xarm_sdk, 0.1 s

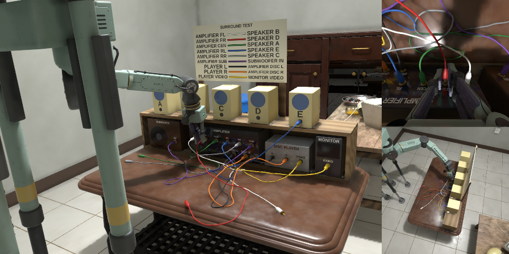R 856 34 106, 25 -4 -97, 11 99 -1, 10. Base. Camera -380 -588 562, 85 45 -28, 45 -89 -8
arm.set_servo_cartesian([856.0, 33.9, 105.9, -179.6, 14.4, 173.5])
arm.set_gripper_position(74)
base.move(0.0, 0.0, 0.0)

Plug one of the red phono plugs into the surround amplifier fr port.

arm.set_servo_cartesian([861.0, 32.9, 106.9, -179.6, 14.4, 173.5])
arm.set_gripper_position(0)
